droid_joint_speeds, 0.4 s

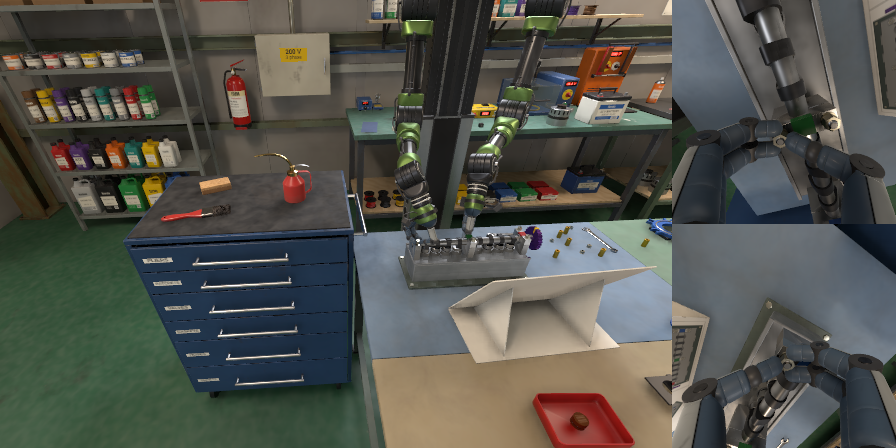R joints 12 6 78 34 -59 122, 540 -266 153, 0 1 -100, -82 -57 0, 2, tips 0 -10 128, 12 11 131, -12 8 129. L joints -39 11 71 -13 -44 -160, 490 -84 153, 0 1 -100, 91 -42 -1, 3, tips 0 10 129, 12 -10 131, -12 -10 131. Torso joints 841. Base. Camera 1370 -577 802, -83 4 -56, 6 100 -2

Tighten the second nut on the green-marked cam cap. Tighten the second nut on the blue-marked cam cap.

[0.07, 0.15, -0.16, 0.25, -0.61, -0.89, 0.90, 0.000, -0.038, 0.015, 0.000, 0.032, 0.010, 0.000, 0.030, 0.010, -0.12, 0.08, -0.10, -0.75, -0.38, 1.31, 0.95, 0.000, 0.027, 0.012, 0.000, -0.027, 0.010, 0.000, -0.024, 0.010, 0.000, 0.000, 0.000, 0.000]
